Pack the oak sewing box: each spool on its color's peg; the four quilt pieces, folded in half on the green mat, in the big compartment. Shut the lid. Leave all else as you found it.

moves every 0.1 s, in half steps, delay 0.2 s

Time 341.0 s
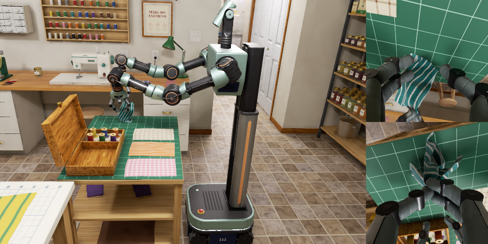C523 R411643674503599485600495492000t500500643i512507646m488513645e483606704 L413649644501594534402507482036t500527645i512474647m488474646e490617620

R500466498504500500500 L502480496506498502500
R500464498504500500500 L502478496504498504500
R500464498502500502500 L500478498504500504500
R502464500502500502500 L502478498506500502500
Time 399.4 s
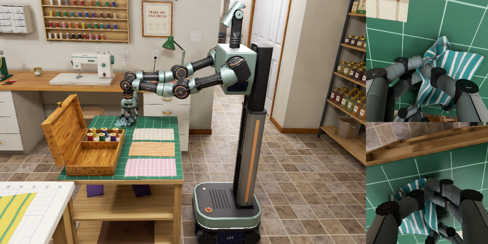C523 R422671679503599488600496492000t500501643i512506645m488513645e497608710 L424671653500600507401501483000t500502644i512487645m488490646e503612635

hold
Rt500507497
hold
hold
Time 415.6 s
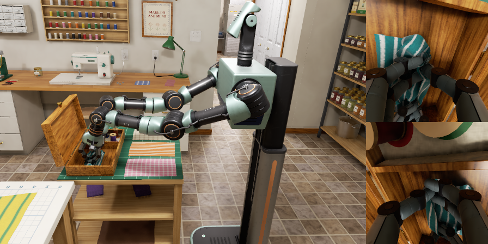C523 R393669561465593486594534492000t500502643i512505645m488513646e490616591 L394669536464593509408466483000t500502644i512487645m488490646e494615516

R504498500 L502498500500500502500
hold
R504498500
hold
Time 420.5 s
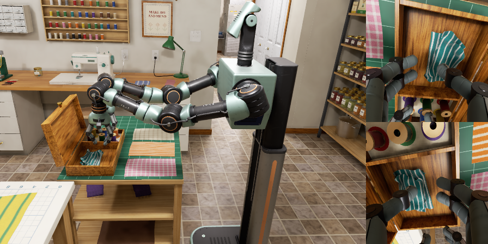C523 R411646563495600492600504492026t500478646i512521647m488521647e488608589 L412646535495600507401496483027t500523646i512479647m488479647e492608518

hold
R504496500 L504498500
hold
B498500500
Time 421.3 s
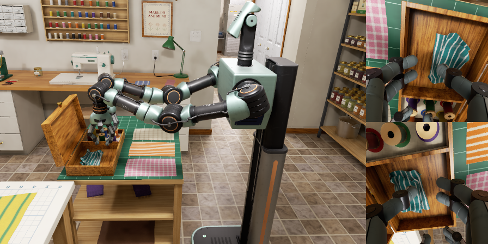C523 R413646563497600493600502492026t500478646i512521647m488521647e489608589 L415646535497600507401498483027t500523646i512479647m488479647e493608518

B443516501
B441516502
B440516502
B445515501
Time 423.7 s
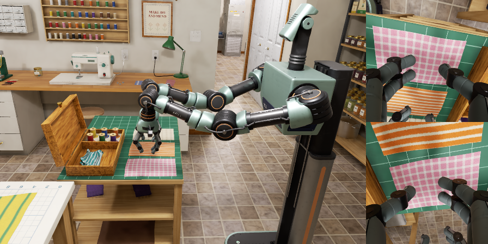C523 R463648551497600494600503494031t500475646i512524647m488523647e539609578 L465648523496600506402497483032t500525646i512476647m488476647e544609506

R510540499502496498500 L510540501496502498500
R512540501502496498500 L512540501496502498500
R512542501504496498500 L512542501
R510540499 L510540503498500498500
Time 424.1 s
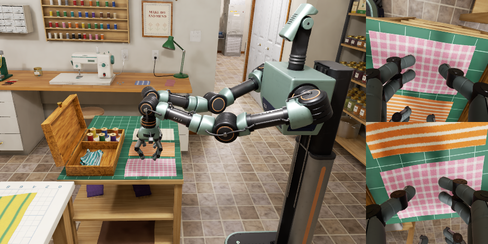C523 R465657551499600496600501496032t500475646i512524647m488524647e541611577 L467657523499600504401499484032t500525646i512476647m488476647e545612507

R508540499502498500500 L508540501498500498500
R508542501 L506540500498502500500
R504536500502500500500 L504536498
R504530500 L504530498
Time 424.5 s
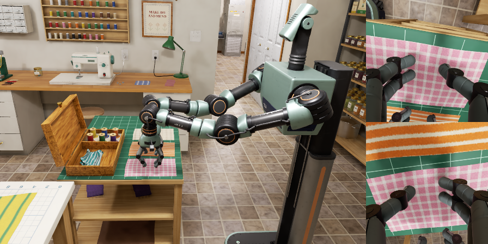C523 R466666551500600498600500497032t500475646i512524647m488524647e542614577 L468666523500600502401500485032t500525646i512476647m488476647e546614507

R504520500500500500500 L504522500
R504512500 L504514500
R504504502
hold
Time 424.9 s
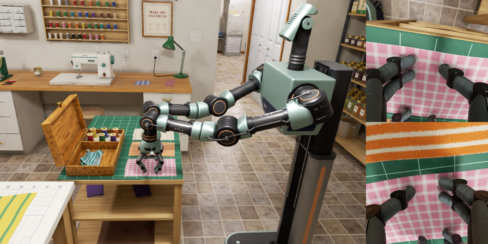C523 R466673551500600498600500497032t500475646i512524647m488524647e542615577 L468673523500600502401500485032t500525646i512476647m488476647e547615507

hold
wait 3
R504500500 L504500500
R504502500 L504504500
R504504500 L504506500
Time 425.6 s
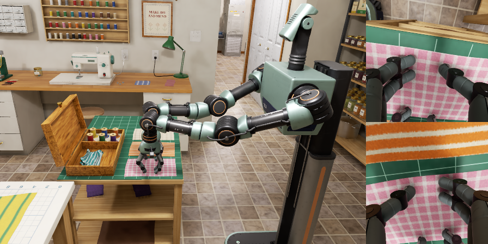C523 R466673551500600498600500497032t500475646i512524647m488524647e542615577 L468673523500600502401500485032t500525646i512476647m488476647e547615507

R504506500 L504506498
R504506500 L504506498
R504508500 L504508498
hold
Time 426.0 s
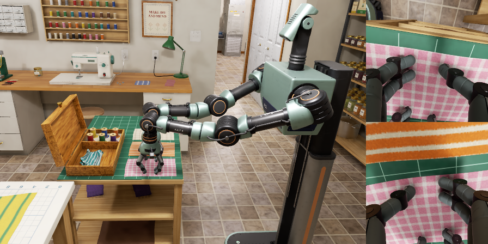C523 R466674551500600498600500497032t500475646i512524647m488524647e542615577 L468674523500600502401500485032t500525646i512476646m488476647e547615507

hold
Ri500501500
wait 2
Ri500501501 L504510498
R504508502
hold
Li500499501m500499500
Rt500505500i500496501m500496501 Lt500495500i500504501m500505500
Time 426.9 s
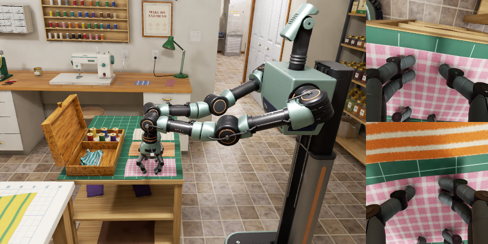C523 R466674551500600498600500497031t500475646i512523646m488524646e542614577 L468674523499600502401500485032t500525646i512476646m488476647e546615507

Rm500495500
Rt500505500i500495500 Lt500494500
Rt500505500i500495500m500494500 L502510498t500494500i500499500m500505500
Rt500505500i500495500 Lt500494500i500499500m500505500
Rt500506500i500499500m500494500 Lt500493499m500505500
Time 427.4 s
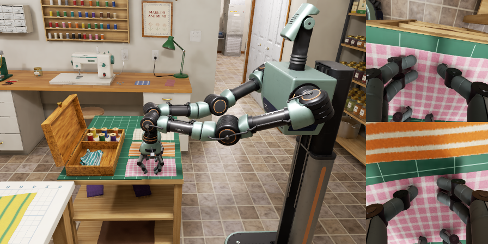C523 R467674551500600498600500497025t500479646i512521647m488521647e542614577 L468674524499600502401500485026t500522646i512478647m488480647e546615507

Rt500506500m500494500 Lt500499499m500505500
Rt500506500m500498500 Lm500505500
Rt500506500 Lm500505500
Rt500506500m500498499 Lm500506500
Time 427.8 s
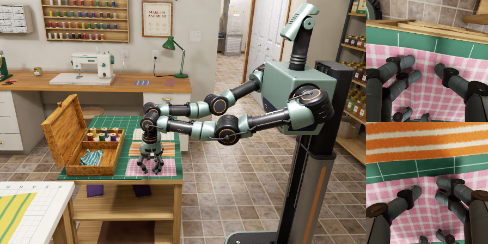C523 R467674551500600498600499498018t500485646i512521647m488519647e542614577 L468674523499600502401499485021t500519646i512476646m488486647e546615507

Rt500506499 Lm500501500
Rt500507499 Lt500494498i500503499m500504498
Rt500507499 Lt500490496i500507498m500508496
R504510500m500499500 Lt500487496i500510498m500511496
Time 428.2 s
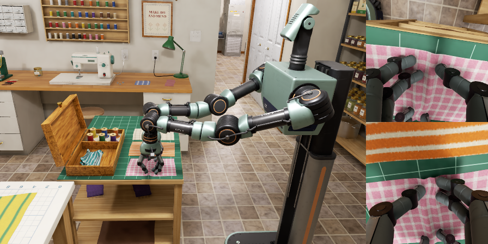C523 R466674551500600498600500498013t500490646i512521647m488519647e542614578 L468674524500600502401500486020t500520645i512477646m488488647e546615507

Rt500506500 Lt500491497
Rt500506497i500495499m500495499
Rt500511494i500491497m500490497 Lt500496499i500510498m500504499
Rt500514492i500489496m500487496
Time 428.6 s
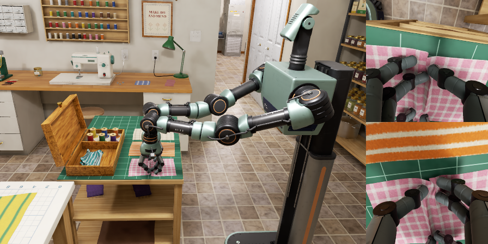C523 R466674551499600498600501497010t500494647i512521647m488519647e542614577 L469674524500600502401501485004t500509642i512479645m488496644e546615507

Rm500490497
Rt500506497i500494499 Lt500496498i500508498m500506498
R500506502 Li500507499
Lt500495498
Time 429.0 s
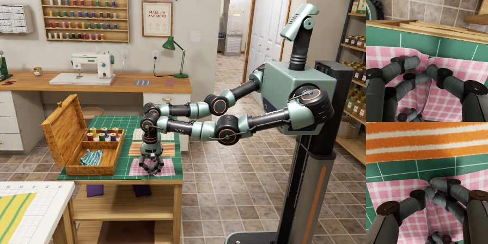C523 R467674551500600498600500498000t500502642i512515645m488514645e542614577 L468674524500600502401500485002t500508642i512483644m488496644e546615507

hold
Ri500494498
L500504498i500506499
R500504502
R500500502 L500500498m500507498
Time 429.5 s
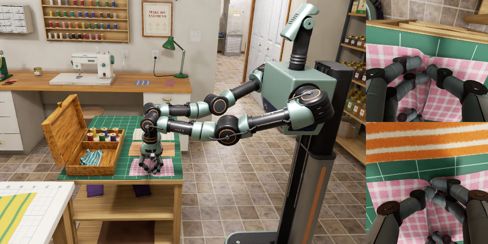C523 R467674551500600498600500498000t500502642i512515645m488514645e542614577 L468674524500600502401500485000t500508642i512485644m488496644e546615507

R500496502 L500494498498498500500t500494498
R500490500 L500490498
R502484500t500506497 L502484500t500494498i500502500m500508497
R502480500m500493498 L502480502t500494498
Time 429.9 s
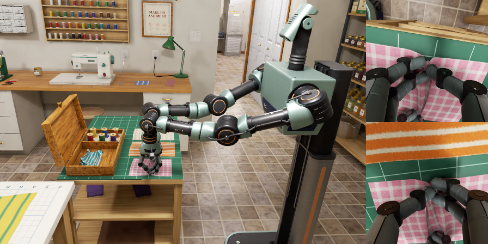C523 R466674551500600498600500497000t500502642i512514645m488513645e542614577 L468674523500600501401500485000t500507642i512490644m488496645e546615507

R502480500498498502500 L500478502502500502500i500502500m500509497
R498480500t500506497 L498480502t500493497m500510496
R498482500498500502500 L498482500502500502500i500502500
R498480500t500506497i500495498m500495498 L498480500502500502500t500493497
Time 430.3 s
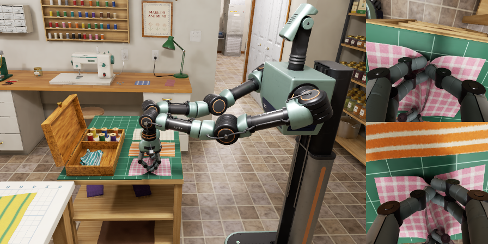C523 R465671550499600497600500498000t500503642i512513645m488511645e541614577 L467671524499600502401500484000t500506643i512492644m488496646e546614507

R500482500498500502500 L500482498502500502500
R500482500498500502500 L500482500502500502500t500493497m500511495
R500484500498500502500i500494498 L500484500502500502500i500501499
R498486500498500502500 L498486500502500502500
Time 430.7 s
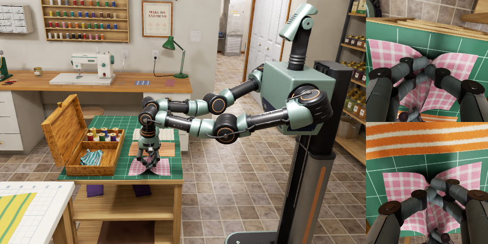C523 R464667550498600496600502498000t500504642i512513645m488510645e541613577 L466667524498600503401499484000t500505643i512493644m488495646e546613507

R500490500498500502500 L500490500502500502500
R502492500 L502492500i500501500
R504496500m500494498
hold
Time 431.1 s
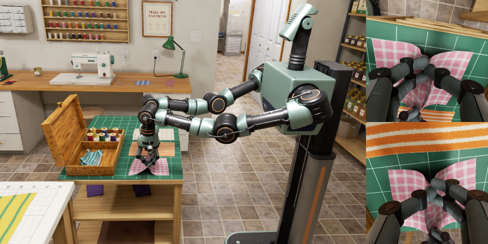C523 R463665550497600495600503498000t500504642i512513645m488510645e541612578 L465665524497600504401497484000t500505643i512494643m488495646e545613506

hold
Lt500493497
hold
R504496500
R502494500500500502500 L502494500m500512495
R498490502500500504500 L498490498500500502500
R496484502498500504500 L494482498502500506500
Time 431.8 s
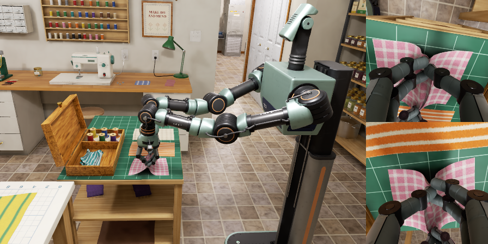C523 R463665550497600495600503498000t500504642i512513645m488510645e541612578 L465665524497600504401497484000t500505643i512494643m488495647e545613507

R492476501498500506500 L492478497501500508500i500502499
R488472499497500508500 L490474499501502508500m500509496
R492480499 L492480499502502506500
R498490500500500504500 Lt500494498m500507497
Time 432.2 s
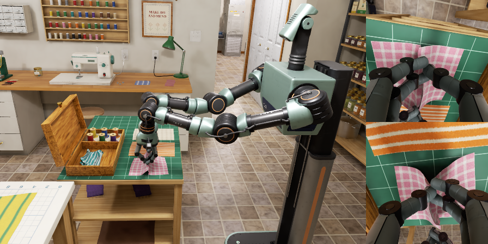C523 R461661550494600493600506498000t500504642i512513645m488510645e541612578 L463661524493600505401494484000t500503642i512494643m488499646e545613506

Lm500507496
hold
Lt500499500i500498501m500503498
Lt500504502i500495503m500499500
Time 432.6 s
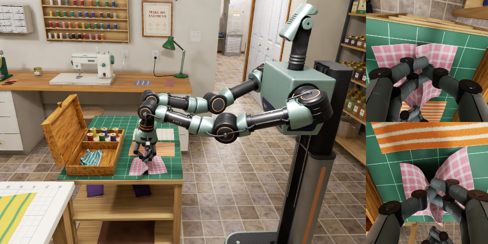C523 R460659550491599493600509498000t500504642i512513645m488510645e541612578 L461660524491599506401492485000t500503643i512494643m488499646e545612506

Lt500504501i500496502
Lt500507501i500494501m500495500
Lt500516502i500489501m500485501
Lt500521502i500484501m500478501
Lt500519501i500486501m500479501
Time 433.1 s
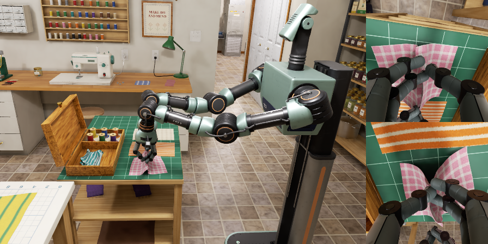C523 R460659550491599493600509498000t500504642i512513645m488510645e541612578 L461660524491599506401492485000t500508644i512488646m488495646e545612506

Lt500511500m500486500
hold
Lt500501500m500498499
hold
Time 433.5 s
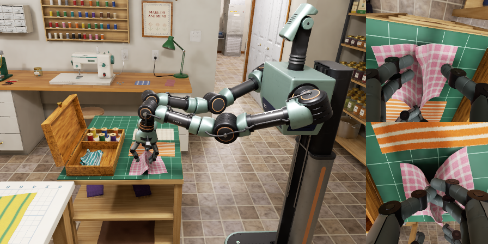C523 R460659550491599493600509498000t500504642i512513645m488510645e541612578 L461660524491599506401492485039t500529646i512473647m488473647e545612506

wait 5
L506500500498502500500
L510502501498502498500
L512506503496504496500
L512510503496504496500
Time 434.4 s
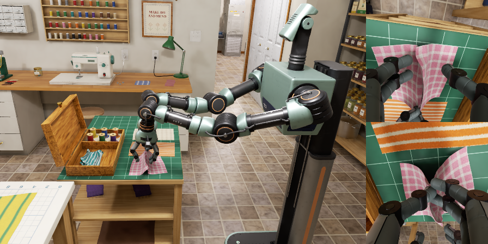C523 R460659550491599493600509498000t500504642i512513645m488510645e541612578 L462660524491599505401492486040t500529646i512472647m488472646e545612506

L510512503496504496500
L508514501
L506514500
L506518500
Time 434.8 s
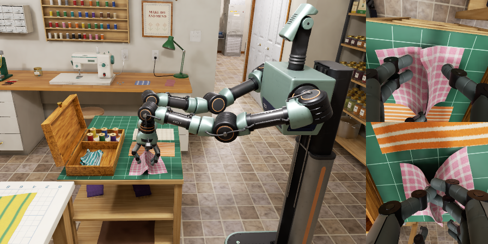C523 R460660550491599493600509498000t500504642i512513645m488510645e541612578 L463663524495600503401495489040t500529646i512472647m488472646e545611507

L506518500
L506516500
L504514500
L504516498
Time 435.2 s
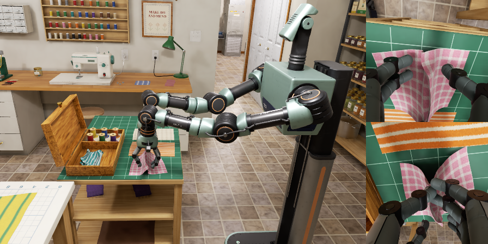C523 R460659550491599493600509498000t500504642i512513645m488510645e541612578 L464667524495600503401495489040t500529646i512472647m488472646e545612507

L504516498
L504516500
L504512500
L504506500
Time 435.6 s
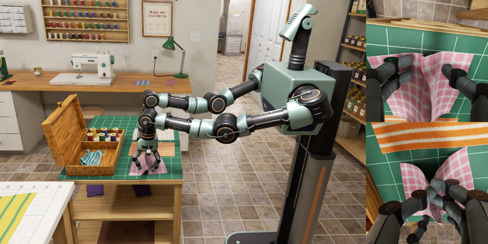C523 R460660550491599493600509498000t500504642i512513645m488510645e541612578 L464671524495600503401495489040t500529646i512472647m488472646e545613507

L506504500
hold
hold
hold
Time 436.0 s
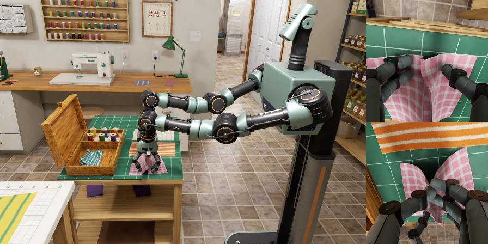C523 R460660550491599493600509498000t500504642i512513645m488510645e541612578 L464673524495600503401495489040t500529646i512472647m488472646e545612507

Lt500497500i500503500m500502500
Lt500495500i500505500m500505500
Lt500495500i500505500
Lt500495500i500505500m500504500
Lt500495500i500505500m500504500
Lt500495500i500505500m500504500
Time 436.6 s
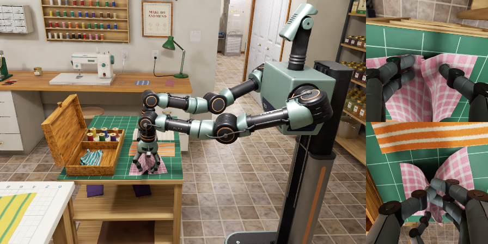C523 R460660550491599493600509498000t500504642i512513645m488510645e541612578 L464673524495600503401495489032t500525645i512476647m488476646e545613507

Lt500495500i500505500m500504500
Lt500495500i500506500m500504500
Lt500495500i500506500m500504500
Lt500495500i500506500m500504500
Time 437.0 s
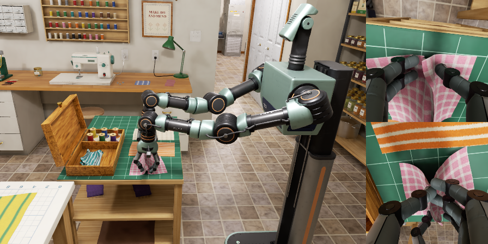C523 R460660550491599493600509498000t500504642i512513645m488510645e541612578 L464673524495600503401495489021t500519645i512482647m488480646e545613507

Lt500495500i500506500m500504500
Lt500495500i500506500m500504500
Lt500495500i500506500m500504500
Lt500495500i500506499m500504500
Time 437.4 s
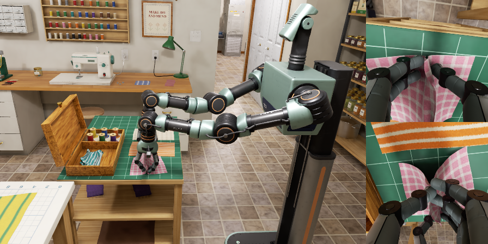C523 R460660550491599493600509498000t500504642i512513645m488510645e541612578 L464673524495600503401495489009t500513645i512489647m488485646e545613507

Lt500495500i500506499m500504500
Lt500495500i500506500m500505500
Lt500494500m500505500
Lt500498499m500505500
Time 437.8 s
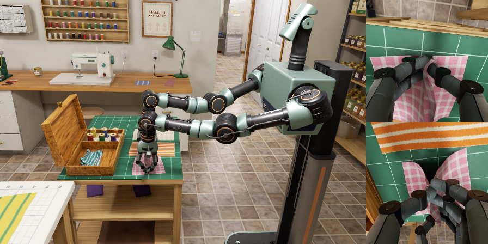C523 R460660550491599493600509498000t500504642i512513645m488510645e541612578 L464673524495600503401495489000t500508646i512494647m488489647e545613507

Lm500506500
Ri500496499 Lm500506500
Lm500506499
Rt500502498 Lt500493497i500507497m500504498
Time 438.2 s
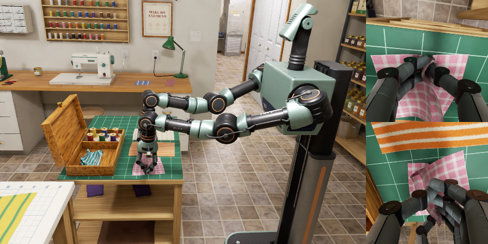C523 R460660550491599493600509498000t500505642i512511644m488510645e541612578 L464673524495600503401495489000t500508647i512496648m488493647e545613507

Lt500487495i500511495m500507496
Rt500503498 Lt500483492i500514493m500510494
Rt500499500i500500501m500498499
Rt500495503i500504502m500502501
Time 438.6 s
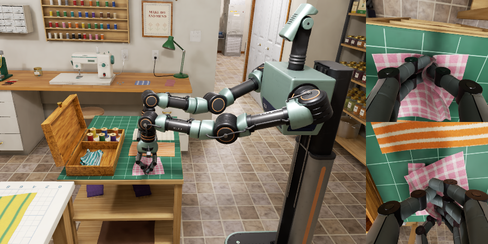C523 R460660550491599493600509498000t500503642i512510644m488509645e541612578 L464673524495600503401495489000t500508646i512496648m488496647e545613507

Ri500504501
Rt500496502
Rt500499500i500501500
Rt500503498i500497499m500497499
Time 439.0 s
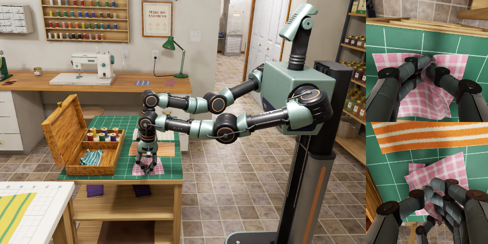C523 R460659550491599493600509498000t500500644i512513646m488511646e541612578 L464673524495600503401495489000t500507646i512496648m488496647e545613507

Rt500498500i500500499m500501500 L504496498
R506496500t500484502i500508501m500510501 L504494498
R506494500502500498500t500473502i500515501m500517501 L506490498
R508494501t500476501i500515501m500516500 L508488501
R508492501502498498500t500484500m500511500 L508486501502500498500
R512494499502498496500m500505500 L510484501
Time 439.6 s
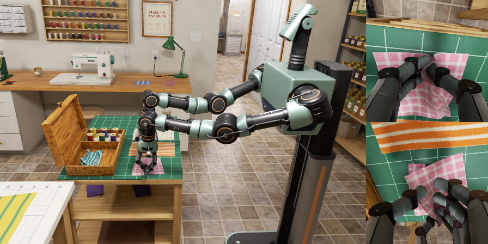C523 R460659550492599494600508498016t500486645i512519646m488518646e541612577 L464672524495600503401495489000t500507646i512496648m488496647e545613507

R510492499502498496500 L508482499
R510494499502498496500 L510484501500500498500
R510492501502498496500 L508482501
R510492501504498496500 L508482501502500498500
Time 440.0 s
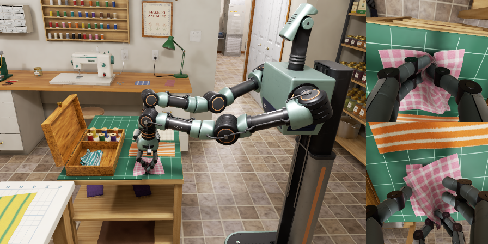C523 R461658550494600495600506499041t500470645i512529646m488529646e540610577 L465669524496600504401496489000t500507646i512496648m488496647e546614507

R510492501504498496500 L508484501
R510492499 L508486499502500498500
R508494499500500498500 L506490500500500498500
R506496500 L506492500
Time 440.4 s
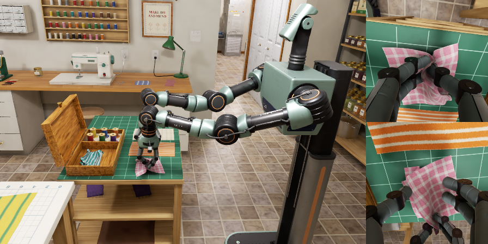C523 R462657550497600498600503501042t500470645i512529646m488529646e540608576 L466666524497600505401498488000t500507646i512496648m488496647e546614507

hold
hold
hold
B502500500
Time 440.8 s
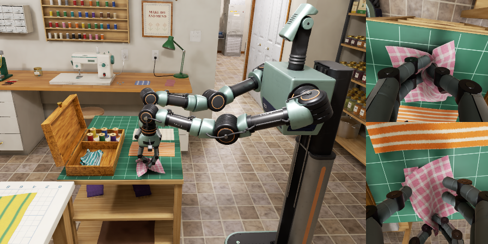C523 R463657549498600498600502501042t500470645i512529646m488529646e540608576 L466665525498600505401499488000t500507646i512496648m488496647e546614507

B511501500
B523502500
B529502500
B524502501
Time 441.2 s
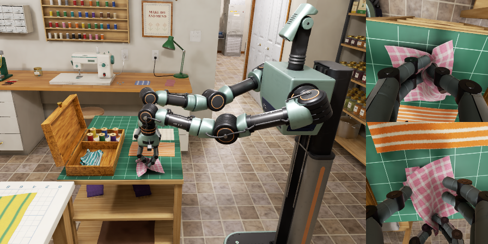C523 R462656549498600498600502501042t500470645i512529646m488529646e538608576 L465664524498600505401498489000t500507646i512496648m488496647e544614507

L500500498
hold
hold
hold
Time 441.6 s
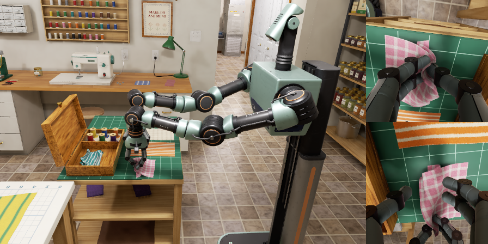C523 R450658547499600498600501501042t500470645i512529646m488529646e528608575 L453666522499600505401500488000t500507646i512496648m488496647e535613505

hold
R494506502502500498500
hold
hold
